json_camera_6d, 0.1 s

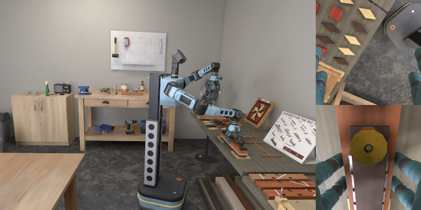R 582 280 1700, -4 98 20, 100 3 7, 51, tips 18 -33 130, 19 34 131, -19 34 131, -19 -33 131. L 526 -148 2081, -4 98 21, -82 9 -56, 112, tips 18 66 131, 19 -66 131, -19 -66 131, -19 66 131. Base. Camera 660, 4 -98 -21
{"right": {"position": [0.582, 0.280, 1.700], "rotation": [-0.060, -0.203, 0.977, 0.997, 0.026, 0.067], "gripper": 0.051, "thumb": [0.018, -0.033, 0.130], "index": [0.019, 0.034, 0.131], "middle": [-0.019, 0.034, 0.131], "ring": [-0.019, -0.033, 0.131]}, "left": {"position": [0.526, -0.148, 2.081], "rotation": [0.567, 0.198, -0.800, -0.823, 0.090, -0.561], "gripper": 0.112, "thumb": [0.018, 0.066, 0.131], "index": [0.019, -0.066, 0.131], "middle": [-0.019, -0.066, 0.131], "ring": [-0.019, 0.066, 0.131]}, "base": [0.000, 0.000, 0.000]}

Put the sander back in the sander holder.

{"right": {"position": [0.581, 0.279, 1.700], "rotation": [-0.069, -0.193, 0.979, 0.997, 0.020, 0.074], "gripper": 0.036, "thumb": [0.019, -0.005, 0.122], "index": [0.019, -0.011, 0.112], "middle": [-0.019, -0.011, 0.112], "ring": [-0.019, 0.011, 0.111]}, "left": {"position": [0.525, -0.149, 2.081], "rotation": [0.567, 0.197, -0.800, -0.823, 0.091, -0.561], "gripper": 0.111, "thumb": [0.018, 0.066, 0.131], "index": [0.019, -0.066, 0.131], "middle": [-0.019, -0.066, 0.131], "ring": [-0.019, 0.066, 0.131]}, "base": [0.000, 0.000, 0.000]}
